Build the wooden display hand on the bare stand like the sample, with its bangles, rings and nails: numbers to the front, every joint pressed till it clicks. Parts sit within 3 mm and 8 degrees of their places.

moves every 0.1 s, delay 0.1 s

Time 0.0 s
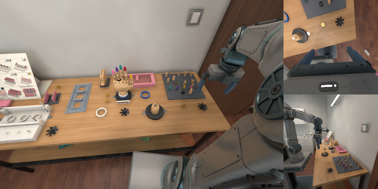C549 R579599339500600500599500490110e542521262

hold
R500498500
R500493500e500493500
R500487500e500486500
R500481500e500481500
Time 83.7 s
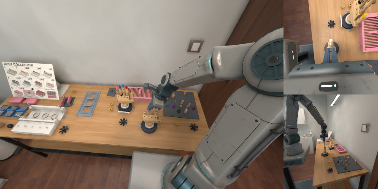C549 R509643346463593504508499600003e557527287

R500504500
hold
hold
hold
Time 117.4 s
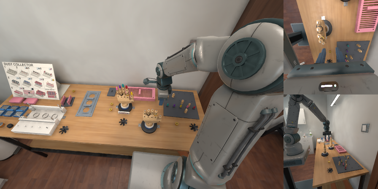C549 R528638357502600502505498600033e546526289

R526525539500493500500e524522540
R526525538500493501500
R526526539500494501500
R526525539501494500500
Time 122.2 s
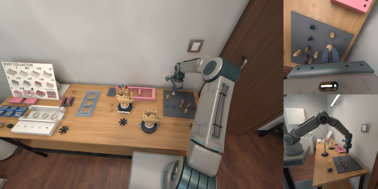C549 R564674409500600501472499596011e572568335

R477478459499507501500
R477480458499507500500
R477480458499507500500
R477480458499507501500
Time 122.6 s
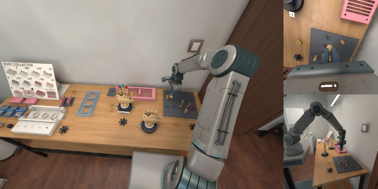C549 R554664392499600501481499598011e567551323

R477481458500507501500
R477481458500507501500
R476480458499507500500
R476480459499507500500
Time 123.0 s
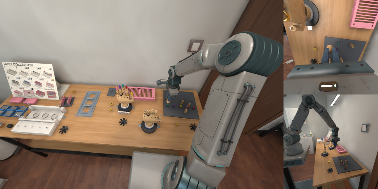C549 R544655374498600502492498600011e560538309

R476482458499507501500
R477485458499506501500
R479491463500506501500
R482498470500506500500
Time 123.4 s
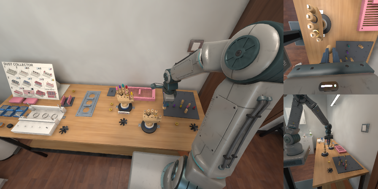C549 R534648355498600501502499600011e551528293

R489506481499504500500
R495510491499502501500
R498507497
R499502499500501500500
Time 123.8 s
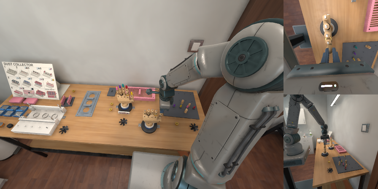C549 R528649346498600501509499600011e548526289

hold
hold
hold
R500506500
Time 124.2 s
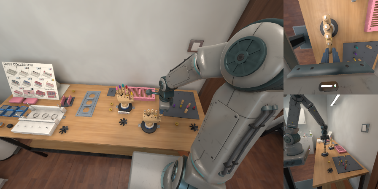C549 R528650346498600501510499600011e548526289

R500511500
R501511501
R501507500
R500503500
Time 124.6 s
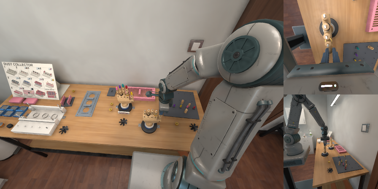C549 R528654346498600501509500600011e549527292

hold
R500500500
hold
R500501500
R500504500
R500508500
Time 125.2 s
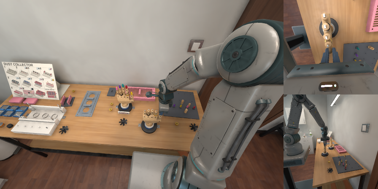C549 R528654346498600501509499600011e549528293

R500511500
R500515499
R501515499
hold
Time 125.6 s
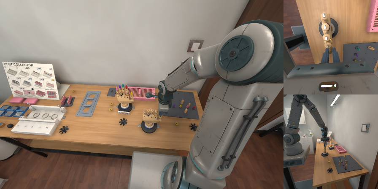C548 R528656347498600501509499600011e549528295

hold
R500506500
R500500500
R500499499
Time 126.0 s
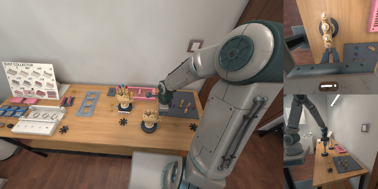C549 R528655346498600501510499600011e549528295

hold
R500498500
hold
R500498500500499500514
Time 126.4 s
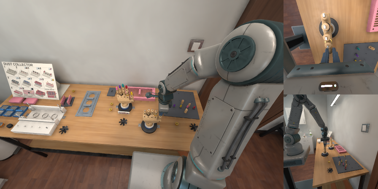C549 R528655346498600501510499600011e549528294

hold
hold
hold
R501499500500501500500
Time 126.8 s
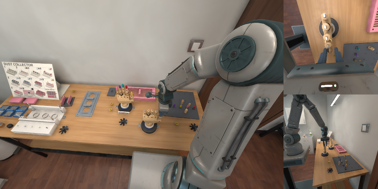C549 R528655346498600501509499600025e549528294

R504493502500504500500
R509486505500508500500
R520488513500515500500
R533494521500522500500
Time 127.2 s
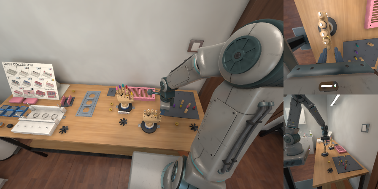C549 R531651348498600501518499598025e549527291

R540504526500528500500
R543510528500532500500
R543513528500534500500
R544514528500534499500
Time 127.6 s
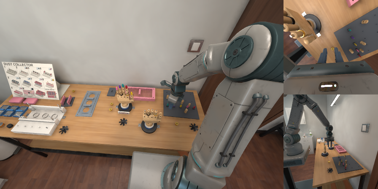C549 R548653359498600501558500581025e554530297

R544515527500534499500
R543514528500534500500
R543514528500534500500
R543515527500534499500
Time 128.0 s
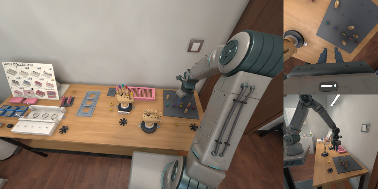C549 R567659371499600501591501542025e560537308

R543516527500534499500
R542517527500533500500
R539523525500533500500
R534530522500533499500
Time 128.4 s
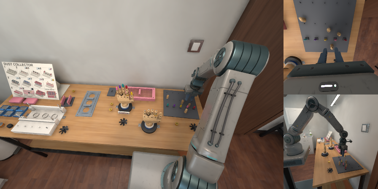C549 R586667383499600501600501492025e566547319

R524533516500531499500
R515532510501528500500
R507525504501521500500
R502517501500514500500
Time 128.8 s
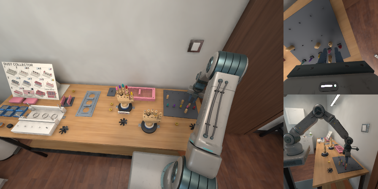C549 R596681389499600501586501449025e569560330

R500508501500507500500
R500503500
hold
hold
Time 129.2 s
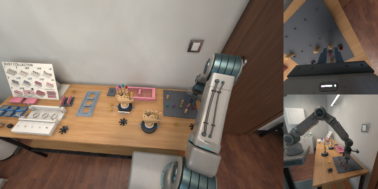C549 R596684389499600500581501441025e569563333

hold
R500507500
R500514500
R501515500
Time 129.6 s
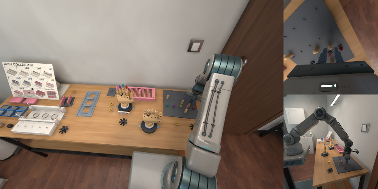C549 R596686389500600501581501442025e569564333

R500510500
R500505500
hold
hold
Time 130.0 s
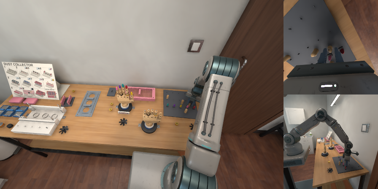C549 R596690389499600501581501442025e570567335

hold
R500500499500500500475
hold
hold
hold
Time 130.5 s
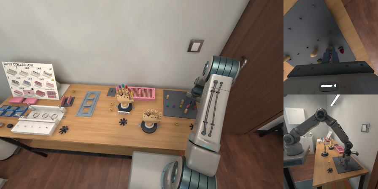C549 R596690389499600501581501442008e570567335

R500497500
R500492500
R500489500
R500488500
R500491500
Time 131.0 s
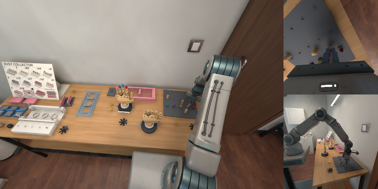C549 R596687389500600501581501442008e570565334

hold
hold
hold
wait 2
R497491500500497500500
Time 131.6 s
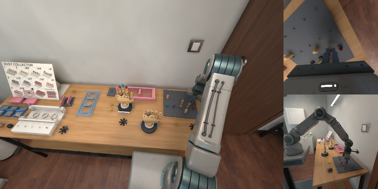C549 R596685389499600501581501442008e570563333

R492482500500493500500
R480474498500488499500
R469472496499483499500
R460472496499478500500
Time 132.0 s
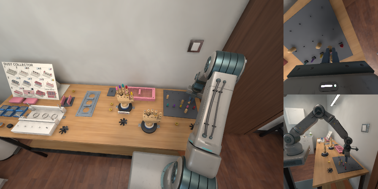C549 R592678389500600501587500450008e567558330

R455474496499474500500
R453476496500472500500e484479484
R451478495500473500500e485481485
R452479492499473500500e484482485
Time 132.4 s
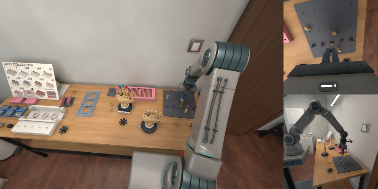C549 R573667387501600501599499486008e559548323

R452479490499472499500e483483484
R452479488500472499500
R454479485500473500500
R455479481500473500500
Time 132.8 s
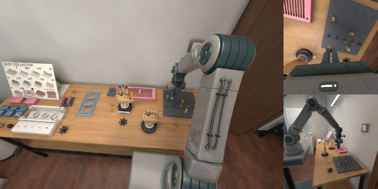C549 R552657383502600501596498527008e551541316

R457479478500473500500
R458478474500473499500
R460479472499473499500
R462480470499473500500
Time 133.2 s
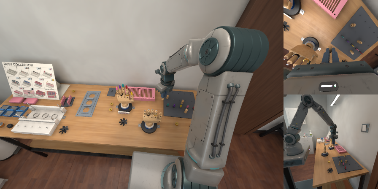C549 R533648373503600502577497564008e545533306

R463480468500473500500
R463481466500473500500
R463484466500473500500
R467491470500475500500
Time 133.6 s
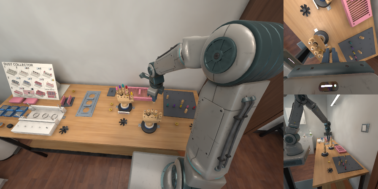C549 R516639359503600503545496589008e541527293

R473497475500478500500
R483504484500483500500
R491508491500488500500
R497507497
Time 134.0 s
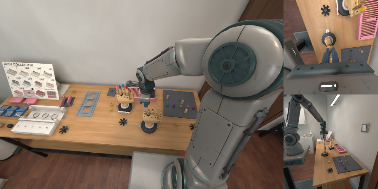C549 R505638349502600505513495599008e538525286

hold
R500500500500500500500
hold
hold
R500506500
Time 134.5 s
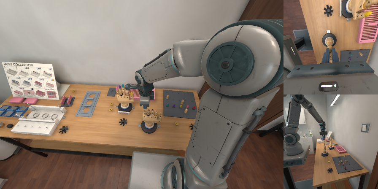C549 R504639348502600505508495600008e538525286

R500511499
R500510500
R500507500
hold
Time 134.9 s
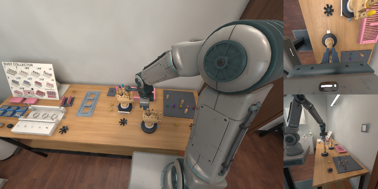C549 R503643347502600505508495600008e538526289

hold
hold
R500504500
R500509500
R500512500
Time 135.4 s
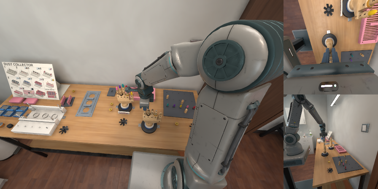C549 R503644347502600505508495600008e538526290

R500514500
hold
R500514500
hold
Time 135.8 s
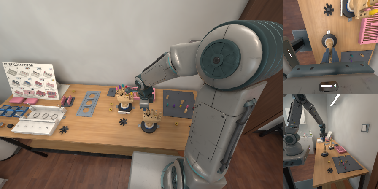C548 R503645348502600505508495600008e537526292

hold
R500506500
R500500500
R500498500
hold
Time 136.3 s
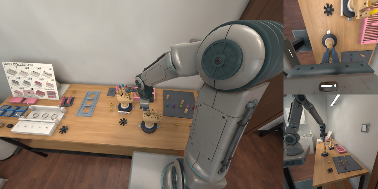C549 R504645347502600504508495600008e538526291

hold
R500498500500500500517
hold
hold
hold
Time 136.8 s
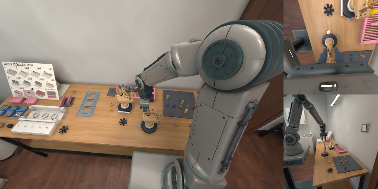C549 R504644347502600504508495600025e538526290

R500496500
R500487500
R506483507500501500500
R515485518500502500500
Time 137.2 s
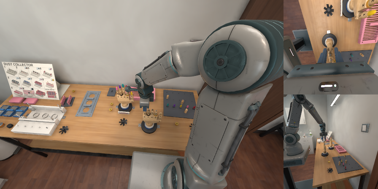C549 R503642347502600505508495600025e538526288

R523496528500504500500
R528509534500506500500
R529518535499509500500
R529522536499511500500
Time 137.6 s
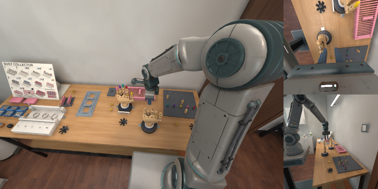C549 R512640358502600504514495599025e541527293

R528523535500512501500
R528524534500512501500
R529524534500512500500
R528524535500512500500
